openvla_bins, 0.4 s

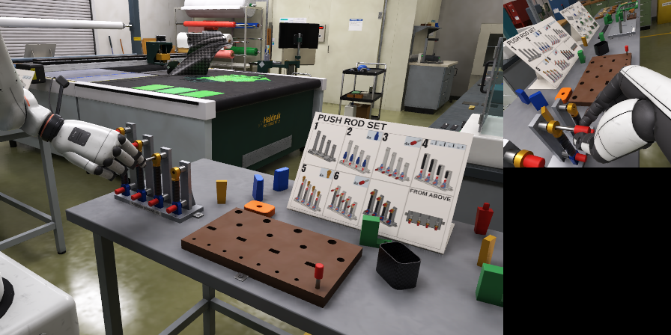R -295 -14 984, 40 41 82, 84 20 -51, 2, tips 22 50 177, 23 81 178, 10 64 89, -15 61 79, -31 59 72. Base. Camera 462, 2 -94 -33

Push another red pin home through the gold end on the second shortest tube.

137 124 142 128 128 128 0 128 128 128 128 128 128 128 128 128 128 128 128 128 128 128 128 128 128
